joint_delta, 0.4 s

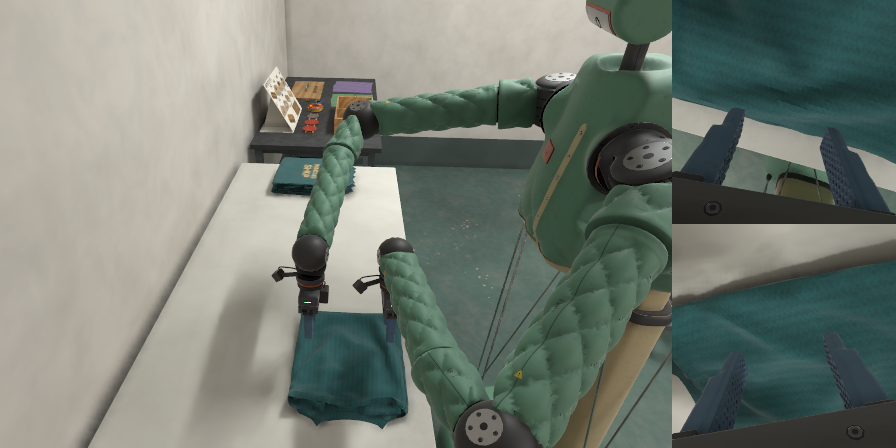R joints 81 13 -107 91 81 -63 -100, 720 161 105, 1 15 -99, 0 -99 -15, 60. L joints 56 47 -87 128 57 -96 81, 519 163 108, 0 15 -99, 0 -99 -15, 60. Torso joints 829. Base. Camera 617 982 936, 4 -84 -54, -100 -6 1

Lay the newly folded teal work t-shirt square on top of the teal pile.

R499578488550493521472500 L494406489466492466554500 B500500500
